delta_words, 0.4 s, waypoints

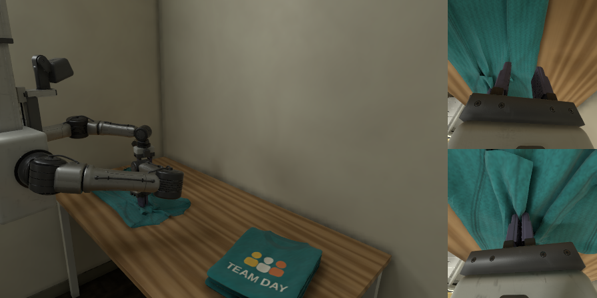R -358 661 1269, -1 100 -1, 61 1 79, 4. L -399 558 1496, 0 100 0, 84 0 55, 40. Base. Camera 690, 1 29 96, 100 -3 0

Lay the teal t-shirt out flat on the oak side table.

R right 1 down 13 away 1 tipaway 0 close 1 L right 0 B500500500
